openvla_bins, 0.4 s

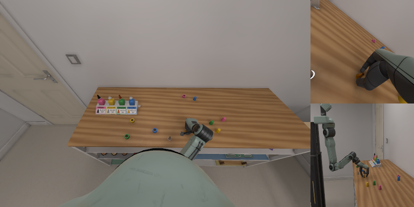R 239 201 786, 0 64 77, 9 -77 63, 11, tips 20 35 149, 20 79 150, 8 53 89, -13 48 80. Base. Head 5 50. Camera 758, 0 -64 -77

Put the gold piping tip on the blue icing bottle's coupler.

128 129 129 128 128 128 5 128 132 128 128 124 128 128 128 128 128 128 128 128 128 128 128 128
